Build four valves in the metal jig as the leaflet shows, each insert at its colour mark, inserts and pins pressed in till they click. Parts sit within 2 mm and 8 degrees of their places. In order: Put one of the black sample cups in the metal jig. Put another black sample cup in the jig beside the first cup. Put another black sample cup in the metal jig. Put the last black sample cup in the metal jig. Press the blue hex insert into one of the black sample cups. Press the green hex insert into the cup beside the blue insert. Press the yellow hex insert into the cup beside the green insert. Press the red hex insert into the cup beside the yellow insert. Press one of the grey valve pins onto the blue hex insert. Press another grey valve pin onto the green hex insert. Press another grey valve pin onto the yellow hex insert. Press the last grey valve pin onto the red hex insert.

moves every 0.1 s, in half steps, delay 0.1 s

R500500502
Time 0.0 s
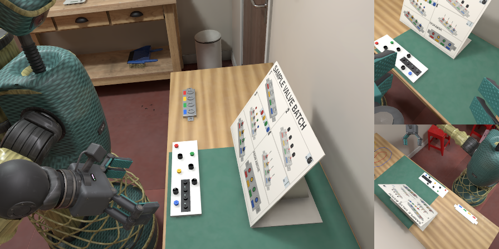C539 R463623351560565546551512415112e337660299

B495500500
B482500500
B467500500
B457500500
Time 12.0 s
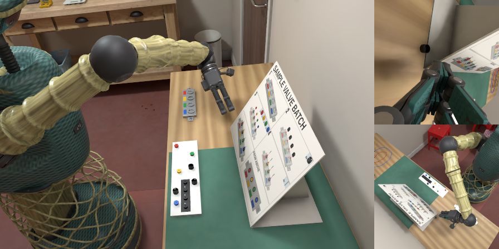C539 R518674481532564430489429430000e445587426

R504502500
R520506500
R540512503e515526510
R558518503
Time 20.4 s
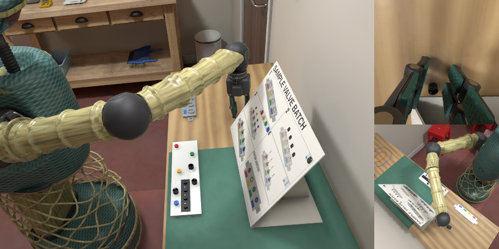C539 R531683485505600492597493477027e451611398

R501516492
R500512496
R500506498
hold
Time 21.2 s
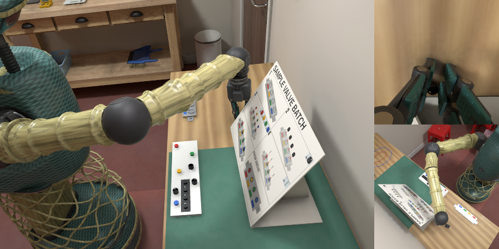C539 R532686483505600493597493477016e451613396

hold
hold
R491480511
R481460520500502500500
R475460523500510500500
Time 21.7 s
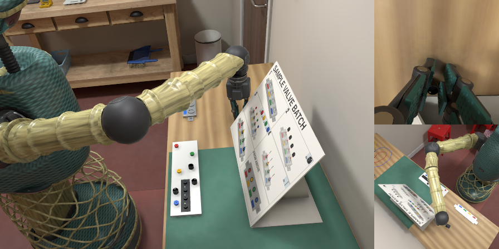C539 R530684484505600493597493477016e451612396

R469474522500520500500
R461488521502530502500
R453492522502536502500
R449494522502538500500
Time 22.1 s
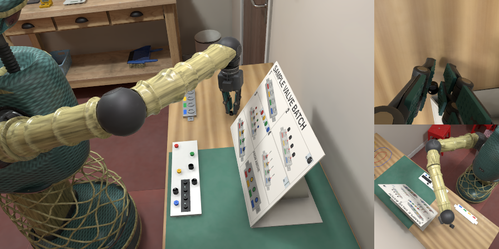C539 R523679489504600492591494460016e450607397

R449494522502536500500
R449494520502536502500
R449494520502538502500
R449494520502538502500e492484497
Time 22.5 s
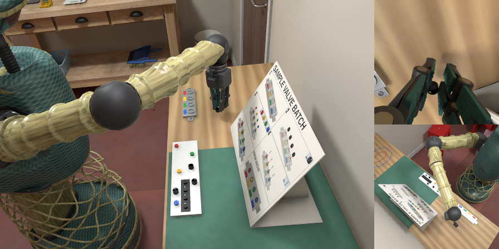C539 R512677493502600493577494436016e447602397

R447496518502538502500
R447496518502538502500
R447494518502538500500
R449494518502536500500
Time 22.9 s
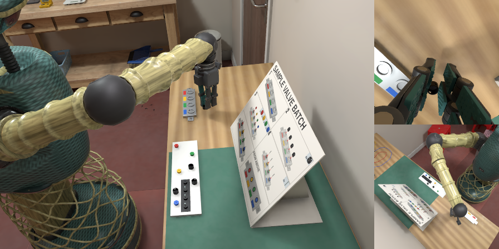C539 R500677497499600494555495417016e445597397

R454496514502536502500
R460500513502530502500
R468508510500522502500
R481518506500512502500
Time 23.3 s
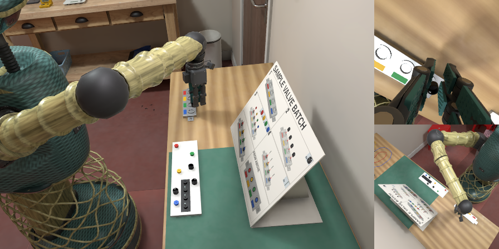C539 R491676500497600495533496406016e442592397

R489526505
R496518501
hold
R500500500
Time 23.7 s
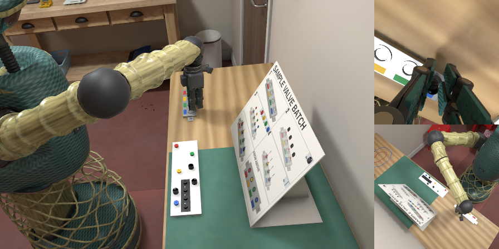C539 R489680501496600495530496405016e443593397

hold
R500502500
R498506500
R498510500
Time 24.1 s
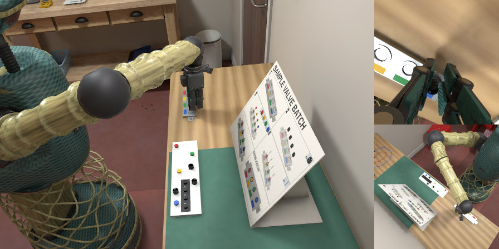C539 R489681501496600495530496405016e443593397

R500512500
R500510500
R500508500
R500508500500500498500
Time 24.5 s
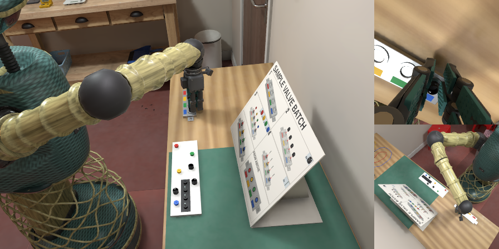C539 R489683501496600495530496405016e443594397

R500506500
hold
hold
R502504500
R502502500500500500515
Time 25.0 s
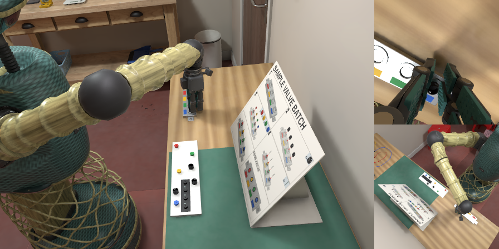C539 R489683501497600495530496405016e443594397

hold
hold
R500502502
R500496502
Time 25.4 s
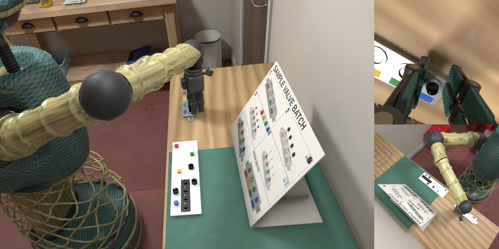C539 R489683500497600495530496405031e444594397

R500476500
R499454496500500498534
R495444479501500494500
R489446456503502490500
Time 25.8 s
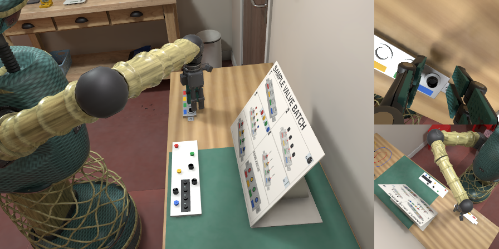C539 R489677500498600495530496405055e442592396

R485466428506504483500
R482484403507504477500e437484391
R477494394507504475500e430494382
R479496395507504477500
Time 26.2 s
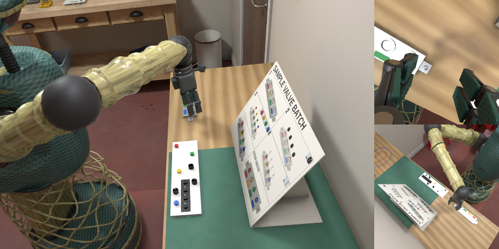C539 R485671483512599500527496404065e431586380

R479496397507504477500
R479496397507506475500
R477496396507506475500
R477496396507504477500
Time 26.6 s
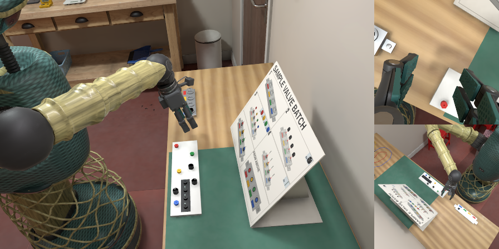C539 R481670460531595505523498403065e414587355

R477496396507504477500e403542393
R478500399507504477500e404552401
R482506419504504480500e419548421
R487512444504504484500
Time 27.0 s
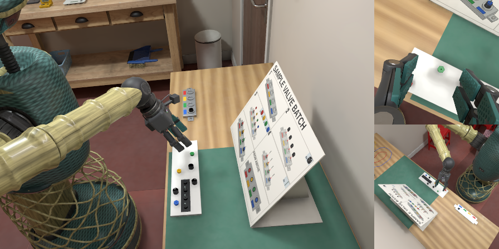C539 R476670438547588510520500402065e393595332

R494524469
R498528486
R500520496
hold
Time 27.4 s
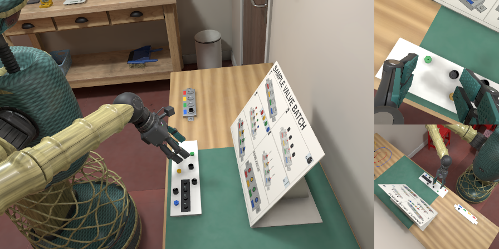C539 R475675432552585510519500402065e385602324

hold
R500498502
hold
hold
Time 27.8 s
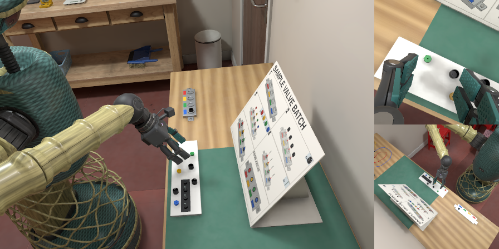C539 R475675432552585510519500402065e385602324

hold
R500498502
hold
R500500502
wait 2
R520500488500500500463
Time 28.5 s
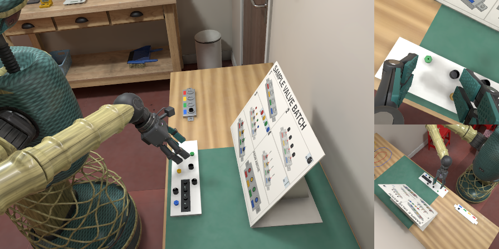C539 R475675432552585510519500402065e386602324

R539502475
R548506468
R546508468
R533518478
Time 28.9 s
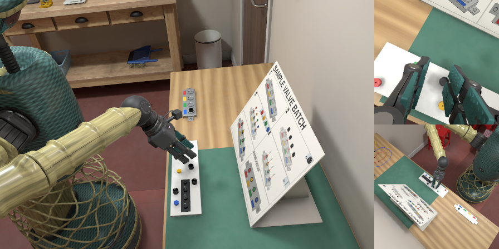C539 R482675427551585510519500402028e386603324

R515528492
R504524499
R500514500
hold
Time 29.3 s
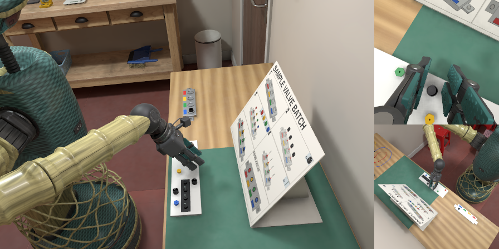C539 R486680424551585510519500402028e387606323

hold
hold
R498498502500500500472
hold
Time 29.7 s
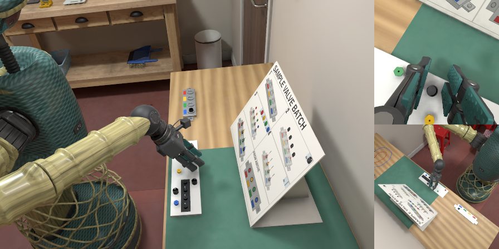C539 R486681424552585510519500402028e388606323

hold
hold
hold
hold
R500478500
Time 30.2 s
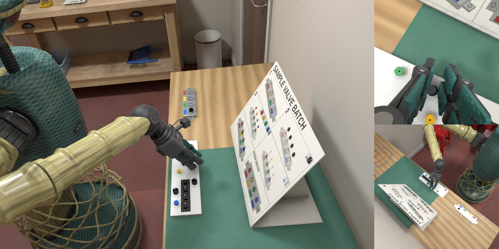C539 R486681424552585510519500402016e387606323

R501454506
R499446536
R499454568498498500500e537462539
R502476595
